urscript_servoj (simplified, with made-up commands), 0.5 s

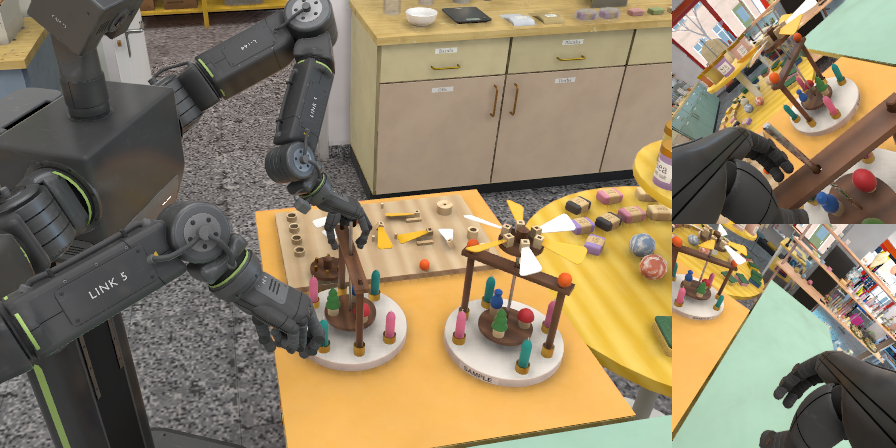R joints 112 75 -96 129 78 -73 48, 454 -251 334, 0 0 -100, 99 17 0, 30, tips 12 18 104, 20 61 105, 6 60 105, -8 34 55, -18 33 50. L joints 123 37 -139 139 53 -74 134, 424 172 195, 3 -3 -100, -90 -44 -2, 34, tips 12 -16 105, 20 -63 106, 6 -63 105, -9 -35 49, -19 -34 45. Torso joints 783. Base. Camera 668 -802 909, -22 80 -56, 97 26 -1
right: servoj([1.9633, 1.3042, -1.6716, 2.2557, 1.3593, -1.2710, 0.8302])
right: rq_move(161)
right: set_thumb([0.012, 0.018, 0.104])
right: set_index([0.020, 0.061, 0.105])
right: set_middle([0.006, 0.060, 0.105])
right: set_ring([-0.008, 0.034, 0.055])
right: set_little([-0.018, 0.033, 0.050])
left: servoj([2.1497, 0.6464, -2.4197, 2.4174, 0.9213, -1.2940, 2.3462])
left: rq_move(146)
left: set_thumb([0.012, -0.016, 0.105])
left: set_index([0.020, -0.063, 0.106])
left: set_middle([0.006, -0.063, 0.105])
left: set_ring([-0.009, -0.035, 0.049])
left: set_little([-0.019, -0.034, 0.045])
set_torso([0.783])
set_base([0.000, 0.000, 0.0000])

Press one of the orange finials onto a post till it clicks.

right: servoj([1.9649, 1.3035, -1.6705, 2.2561, 1.3608, -1.2730, 0.8309])
right: rq_move(160)
right: set_index([0.020, 0.060, 0.105])
right: set_ring([-0.009, 0.034, 0.055])
right: set_little([-0.017, 0.033, 0.050])
left: servoj([2.2456, 0.7353, -2.4529, 2.4245, 0.9413, -1.2267, 2.1941])
left: rq_move(142)
left: set_thumb([0.013, -0.015, 0.105])
left: set_index([0.020, -0.064, 0.105])
left: set_middle([0.005, -0.063, 0.105])
left: set_ring([-0.009, -0.034, 0.054])
left: set_little([-0.018, -0.034, 0.048])
